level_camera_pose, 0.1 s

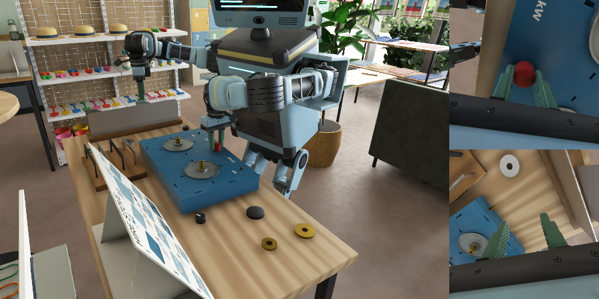R -353 399 1283, 0 100 -1, -20 1 98, 50. L -30 529 1059, 0 100 -1, -80 -1 -59, 31. Base. Camera 614, 0 46 89, 100 0 0
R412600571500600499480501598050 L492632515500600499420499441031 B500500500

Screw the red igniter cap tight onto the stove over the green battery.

L493632515500600499420499440001
